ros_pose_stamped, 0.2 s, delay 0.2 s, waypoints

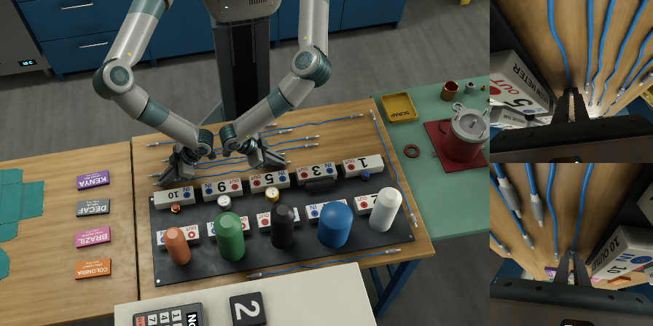R 554 -390 817, 0 -65 -76, 100 0 0, 11. L 553 38 817, 0 65 -76, -100 0 0, 11. Base. Camera 1499 -174 2326, -54 5 -84, 16 99 -5
right_pose: {position: {x: 0.5536, y: -0.3898, z: 0.8169}, orientation: {x: 0.665, y: 0.663, z: -0.244, w: 0.243}}
right_gripper: {position: 0.0106}
left_pose: {position: {x: 0.5532, y: 0.0383, z: 0.8169}, orientation: {x: -0.664, y: 0.664, z: 0.243, w: 0.243}}
left_gripper: {position: 0.0107}
base: {forward: 0.0000, left: 0.0000, turn_left: 0.000}

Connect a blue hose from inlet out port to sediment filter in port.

right_pose: {position: {x: 0.5404, y: -0.3639, z: 0.8450}, orientation: {x: 0.698, y: 0.665, z: -0.228, w: 0.138}}
right_gripper: {position: 0.0000}
left_pose: {position: {x: 0.5439, y: 0.0537, z: 0.8529}, orientation: {x: -0.700, y: 0.646, z: 0.201, w: 0.231}}
left_gripper: {position: 0.0000}
base: {forward: -0.0006, left: -0.0007, turn_left: 0.000}
